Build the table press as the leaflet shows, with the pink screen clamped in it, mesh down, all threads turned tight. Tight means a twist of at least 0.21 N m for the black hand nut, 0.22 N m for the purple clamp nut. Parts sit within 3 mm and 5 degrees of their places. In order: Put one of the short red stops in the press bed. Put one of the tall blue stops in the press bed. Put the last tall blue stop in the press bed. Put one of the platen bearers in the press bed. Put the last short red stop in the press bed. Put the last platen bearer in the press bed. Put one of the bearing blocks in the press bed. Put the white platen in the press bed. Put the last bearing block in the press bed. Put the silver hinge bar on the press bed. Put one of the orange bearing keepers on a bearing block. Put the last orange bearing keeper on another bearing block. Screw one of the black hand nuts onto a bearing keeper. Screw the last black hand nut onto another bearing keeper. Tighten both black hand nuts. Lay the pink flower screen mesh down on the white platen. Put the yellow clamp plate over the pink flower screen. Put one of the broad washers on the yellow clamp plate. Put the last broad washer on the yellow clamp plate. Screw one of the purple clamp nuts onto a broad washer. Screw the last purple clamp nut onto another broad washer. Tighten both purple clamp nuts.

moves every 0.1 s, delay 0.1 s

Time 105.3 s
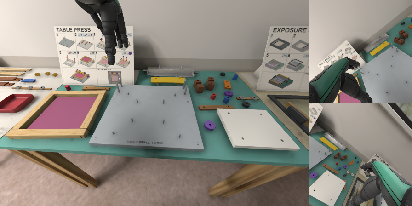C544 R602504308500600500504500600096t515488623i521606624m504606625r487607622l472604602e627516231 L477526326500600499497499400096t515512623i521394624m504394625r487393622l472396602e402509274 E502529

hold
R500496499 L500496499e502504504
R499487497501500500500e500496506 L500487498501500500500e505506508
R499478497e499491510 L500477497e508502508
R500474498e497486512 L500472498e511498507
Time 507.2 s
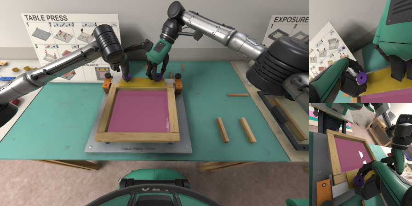C555 R506586346501600500415501447030t515525624i525570626m506571625r490541561l479540555e575539298 L469586346498600499507499400030t515476624i524430625m506431625r490460561l479461555e399553278 E500546

R501499499500555501500t503519495i498488497m499490497l500501498 L500500499500555500500l500500498
R501499499500554501500t503517495i498489497m500491497r500500497l500501498 L500500499500554500500t502478494m500511496r500499497l500499498
R500500499500552501500t503514497i498490498m500493498l500501498 L500500500500552499500t502480494i499512497m501510496l500499498
R500499499500549501500t502513497r500501498l500501498 L500500500500548499500t502481495m501510497r499499498
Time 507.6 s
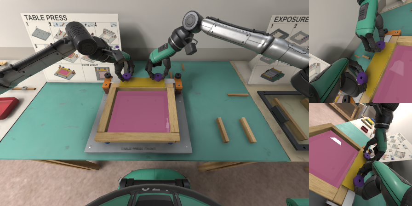C555 R506586346501600499402501521030t515525624i525570626m506570625r490541558l478541553e594536290 L469586346498600500435498424030t515476624i524430625m505431625r490459558l479460553e392551272 E500546

R500499499500546500500t502514497l500501498e514480492 L500500500499545500500t502482495i499511497m501509497r499499498l500499499
R500500498500544500500r499501499e505487497 L500500500499544500500t501483496i498510498m500509497l500499499
R500500498500544500500e500505500 L500500500500545500500r500499499
R500500498500546500500t502514497r499501499e491513505 L500500500500546500500t501483496m500508497r500499499l500499499
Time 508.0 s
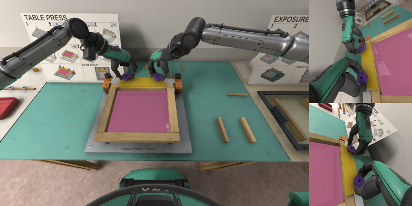C555 R506585345500600498435501576031t515525624i525570626m506570626r490542557l478542551e597533288 L469586346499600500402499478030t515476624i524430626m506431625r490458556l478459551e398552277 E500546

R499500499500550499500t502513497 L500500500500550500500t501484496
R499500499500554499500m500494498r500501499 L500500500500554500500
R499500499500556499500t503512497i498491498r500501499e462499519 L500500500500555501500i499509498
R499500499500548499500 L500500500500547501500
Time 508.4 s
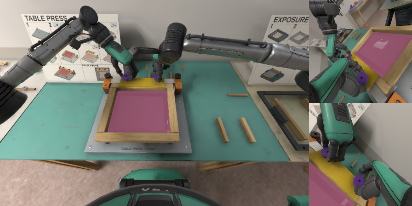C555 R506586345498600499505502600031t515524624i525570626m506570625r490543556l478542551e587535294 L470586346500600500414500551031t515476624i523430626m506431625r490457556l478458551e413550289 E500546

R499499499500527498500 L500500500500527501500
Rt503515496
R499499498500501499500t503517496i498490498m501493498
Rt502517496
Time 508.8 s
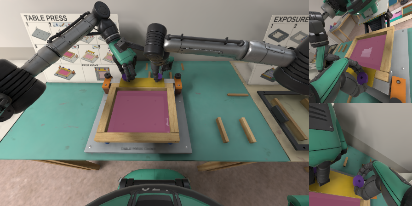C555 R506586345499600499528501596031t515524624i524570626m506570625r490543556l478542551e581535296 L470586346499600500429499570031t516476624i524430626m506431625r490457556l478458551e419548292 E500546

Ri498489497
Rt501510498i499493499m500495499 L499500499500499500500t500489498i499506499m500505499
R499499499500498500500t500502500i500499500m500499500 L499500499500498500500t500498500i500501500m500501500
R500499499500493500500t500499500i500501500m500501500 L499500500500493500500t500501500i500499500m500499500
R500500499499483500500t500498500i500501500m500501500 L499500500500484500500t500501500i500498500m500499500
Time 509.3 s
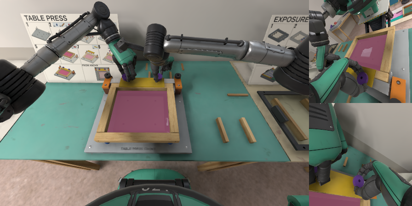C555 R505586345499600499526501597033t515524624i524571626m506571626r490543556l478542551e582535296 L470586346499600500427499568032t515477624i524429626m506430625r490457556l478458551e418548292 E500546

R500500500499471500500t500498500i500502500m500502500 L499500499500471500500t501502500i500498500m500498500e473506486
R500500500500456500500t500497500i500502500m500502500e533499485 L499500499501456500500t501502500i500497500m500498500
R500500499500447501500t500495500i500506499m500506499r500499502l500499502 L499500499501447500500t501505500i500495500m500494500r500501502l500501502
R501499499500447501500t500495500i500504499m500505499r500499504l500499503e528498484 L500498499501447499500r500501503l500501503
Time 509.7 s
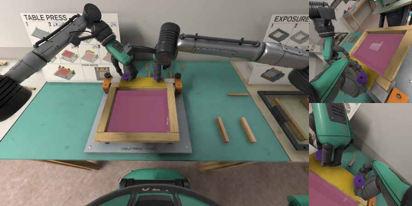C555 R506586345501600498477502597038t515521624i524574626m506574626r490543556l478542551e593535291 L469586346498600500403498526038t516479624i524426626m506427626r490457556l478458551e405551283 E500546

R502499500500450501500m500502499r501497505l501497504 L500499499501449498500t499503500m500496499r500502507l501502506
R502499502500452501500r500499506l501499505e508500495 L500499499501451499500m500499500l501501504
R501500502500452502500i499499500r500500504 L500500499501452499500r500501503
R501499502500452502500r500500504l500500503 L501499499501452499500i500501499m500501500r500500502l500500502
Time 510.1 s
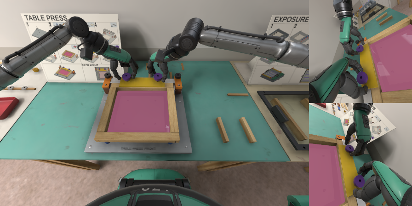C555 R506586345502600499418502558045t515517624i524578625m506577625r490540562l479539556e597535288 L469586346498600499411498454046t515483624i524423626m506422625r490460562l478460556e393551273 E500546

R501499501500450501500r500500502 L501499499501451499500r500500502
R500500501500448501500r500500502l500500502 L501499499501449500500
R499500501500445500500r500500501 L501500500500445500500r500500502l500500501
R499500501500442500500e447499521 L501500500500442500500r500500502
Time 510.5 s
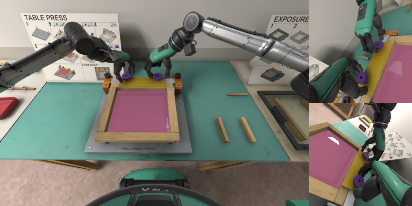C555 R506586346500600500401500488045t515517624i523577625m506577625r490541565l478539559e585541294 L469586345498600499464499407045t515483624i524424625m506423625r490460564l478460558e394552274 E500546

R500500501500441500500 L501499500501441500500l501500501
R500500500500446500500e437488515 L501498500501446501500
R500499499499466499500 L501499499500466501500
L501499499500487501500l500501501
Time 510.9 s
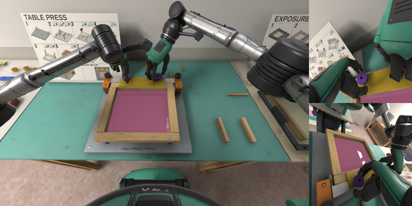C555 R506586346499600500438499422045t515517624i523577625m506577625r490541566l478540559e563538299 L470586345500600500540500408045t515483624i524424625m506423625r490460566l479460559e406555283 E500546

hold
hold
hold
Rt500501500 Lt500499500
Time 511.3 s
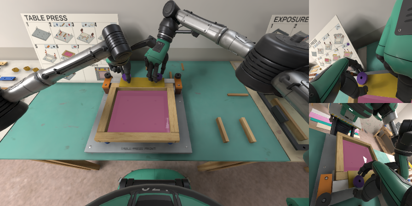C555 R506586346500600499441499419045t515517624i523577625m506577625r490541566l478540559e562537300 L470586345499600500544500410045t515483624i524424625m506423625r490460566l479461560e407555283 E500546

Rt500505500i500495500m500495500 Lt500495500i500505500m500505500
Rm500491500 Li500509500
Rt500505500i500495500m500496500 Lt500495500i500504500m500505500
Rt500504500i501500500m500501500 Lt500496500i500499500m500505500
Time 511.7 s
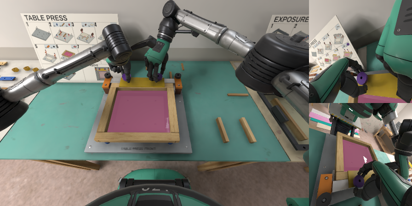C555 R506586346500600499441499419036t515521624i523573625m506572625r490541566l478540559e562537300 L470586345499600500544500410035t515479624i524428625m506428625r490460566l479461560e407555283 E500546

Rt500504500i500501500 Lt500496500m500505500
Rt500501500i500499500m501500500 Lt500500499i499500500m500501500
Rt501509498i499494499m500494499r500500499l501500499 Lt501487497i499507499m500506498r500500498l500500499
Rt501514496i499491498m500491498r500500497l501500497 Lt502475492i499513497m499512495r500500497l501500497
Rt501516496i499491498 Lt503467489i499517496m499516494
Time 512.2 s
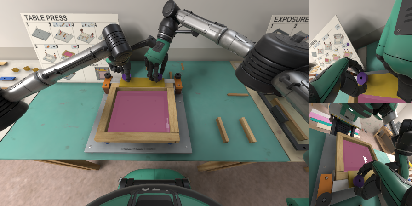C555 R506586346500600499441499419033t515525624i524572625m506572625r490541565l479540559e562537300 L470586345499600500544500410032t515476624i523428625m506429625r490460565l478461559e407555283 E500546

Rt501518495i499490498m500491497r500500497 Lt502473491i499514497m499514495r500500497l501499497
R500499500501514500500t502521494i499489498m500489497r500500497l500500498 L499500500500514500500t502478494i498511498m500512496r500500497l501499497
R500500500501535500500l500500498 L499500500499535500500t502479494i498510498
R500499500500550500500t502524492i498486497m499487496r500500497l500501498e558504487 L499500500499550500500i498509498m500511496r500500497l500500498
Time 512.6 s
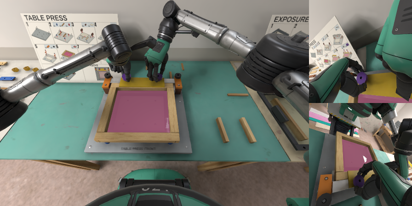C555 R506586346501600500431500428031t516526624i524571625m507572625r490540561l479540556e570539299 L470586345499600499531500405030t516475624i524430625m506430625r490460561l479460555e402554280 E500546

R500499500500555501500t502526491i498485496m499486495r500500497l501501498 L499501500500555500500l500500498
R500499500500555501500t502528490m499485495l500501498 L499501500500555500500t501477493i499511497m500512496r500499497l500500498
R500499500500555501500t501527490r500501498l500501498e543490481 L499501500500554500500
R500499500500552501500t501525492i498486497m500487496r500501498l500501498 L499500501500552499500t500479494i499510498r500499498l500499498
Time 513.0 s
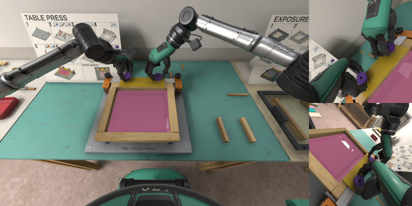C555 R506586346501600499400501497030t516526624i524571625m506571625r490540558l479541553e591537292 L469586346497600499456498410030t516475624i524430625m506430625r490459558l479460553e393551272 E500546

R500499500500548501500t501524492i498487497m500488496 L499500501500548499500
R500499501500545500500t501523493i498488497r499501499 L499501501500545499500
R500500500500544500500t500521494m500489497l500500499e503492498 L500501501499544500500m500511497r499499499l500499499
R499500500500544500500t500519494i498489498m500490497r499501499e498507501 L500500501499545500500
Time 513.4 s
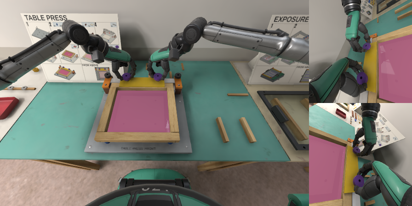C555 R506586346501600499421501561030t516526624i524571625m506571625r490542557l479542551e597532288 L469586346498600500409499458030t516475624i524430625m506430625r490459557l479459551e396552275 E500546

R499500501500547500500i498490498r500502499 L500501501499547500500t499480495
R500500501500552499500t501518495i499491498 L500501501499551500500i498509498r500498499
R500500501500555499500m499491497 L500501501499554500500t499481495m500510497
R499500501500555499500t501519495 L501501501500556500500
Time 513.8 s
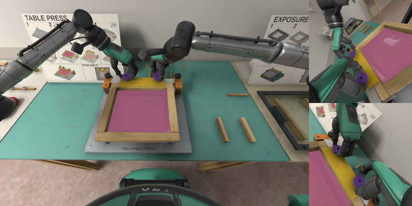C555 R506586346500600498479501598031t515525624i524570625m507571625r490543556l478542551e590534293 L469586346499600500404499527030t516475624i524430625m506430625r490457556l478458551e410551287 E500546

R500499500500543499500i498491498 L501500501500544501500t499482495i499508498e538486523
R500499500500523499500t502520494m500491497 L501500501499523501500m501509497
Lt499483495
hold
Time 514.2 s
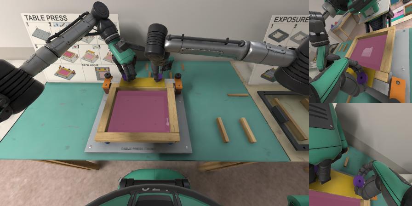C555 R506586345500600499528501596031t515525624i524570625m506571625r490543556l478542551e581535296 L470586346500600500429500570030t516475624i524430625m506430625r490457556l478458551e420548293 E500546

Rt503521494m499490497 Lt498485496i498507498m500508497
R500499500500499500500t501511498i499495499m500495499 L500500500501499501500t499492499i499503500m500504499
R500499500500497500500t499500500i500499500m501500500 L500500500501497500500t500499500i500500501m499500500
R501499500500491500500t500499500i500501500m500501500 L500500500500491500500t500501500i500499500m500499500
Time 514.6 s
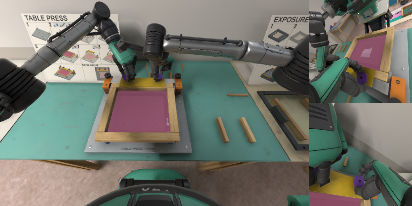C555 R505586346500600499528501596031t515524624i524570625m506571625r490543556l478542551e581535296 L470586346499600500428499569032t516476624i524429625m507429625r490457556l478458551e419548292 E500546

R501500500500482500500t499499500i500502500m500502500 L500501500500482500500t500501500i500499500m500499500
R501500500500468500500t499499500i500502500m500502500e527498489 L500501500500468500500t500502500i500498499m500498500
R501500499499453501500t499498500i500503500m500503500 L500500500501453500500t500502500i500498500m500498500
R501500500499446501500t499495500i500504500m500504500r500498504l500499503 L499500499501446500500t500506500i500495500m500495500r500502504l500501503e456506469
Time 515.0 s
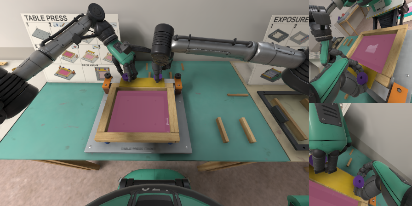C555 R506586346501600499493501600037t515521625i524572625m507573625r490543556l478542551e590535292 L470587346498600500409499541036t515478625i524427625m506427626r490457556l478458551e409551286 E500546

R501500500500447501500i500504500r500499503e525498486 L499499499501447499500t500505500i500496500m500496500r500501503
R501499500501450501500r500498507l501498506 L500499499500450499500i499498500m500498500r500502507l501502506
R501499501501451502500r500499504l500499503 L500500499500452499500r500501504l500501503
R501499501500452502500r500500504 L500500499501452499500r500500504
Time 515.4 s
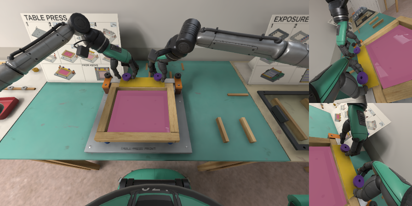C555 R506586345502600499427502568045t514517625i524577625m506577625r490541561l478540555e597535288 L469586346498600499406497467045t515483624i524423625m506423626r490459561l478460555e395551275 E500546

R501500501500451501500t501500500r500500502l500500502 L501499498501452499500r500500502l500500502
R499499501500450501500r500500502e478511512 L501499498501451499500r500500502
R499499501499448501500r500500502 L501500499501448500500r500500502
R499500501500444501500r500500502l501500502 L500500500500444500500r500500502l501500502
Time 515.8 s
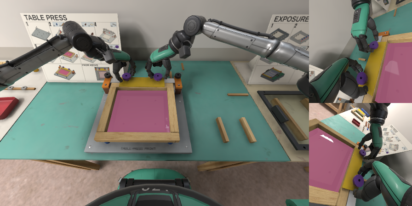C555 R506585346501600500400501504045t515517625i524577625m506577625r490541564l478539557e589540293 L469586345498600499449499414045t515483624i523423625m506423626r490459564l478460558e393551272 E500546

R499501501500441501500r500499501e445500520 L501499501500441500500r500501501
R500501501500441500500r500499501 L501499501501440500500r500501501
R500499500500450499500e439487513 L501499500501449501500
R499499499500471499500 L500499499500471501500
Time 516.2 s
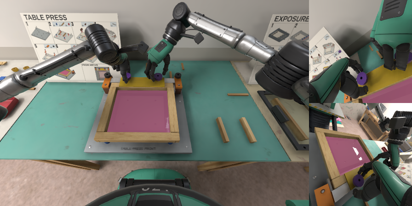C555 R506586346499600500429499429045t515517625i524577625m506577625r490540566l479539559e565538299 L470586345500600500529500404045t515483624i523423625m506423626r490460566l479461559e405555282 E500546

R500498499 L500499499
hold
R501499500500500499500
hold
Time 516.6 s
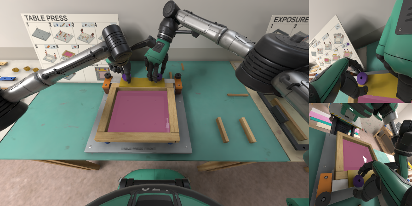C555 R506586346499600500442500419045t515517625i524577625m506577625r490540566l479539559e562537300 L470586346499600500544500410045t515483624i523423625m506423626r490460566l479461559e407555283 E500546

hold
Rt500505500i500495500m500496500 Lt500495500i500504500m500505500
Rm500495500 Li500505500m500506500
Rt500505500i500495500m500495500 Lt500495500i500505500
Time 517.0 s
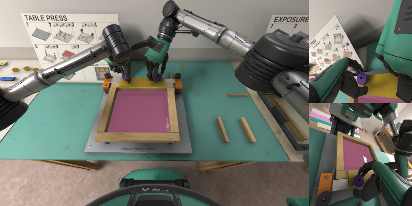C555 R506586346500600500442500419041t515518625i524575625m506575625r490540566l479539559e562537300 L470586345499600499544500410041t515481625i523425625m506426626r490460566l479461559e407555283 E500546

R500500500t500505500i500499500m500498500 Lt500495500i500505500m500506500
Rt500505500m500501500 Li500505500m500501500
Rt500501500i500498500m500499500 Lt500498500i500501500m500502499
Rt500509498i499493499m500494499r500500499l500500499 Lt501487497i499506498m500507497r500500498l500500499
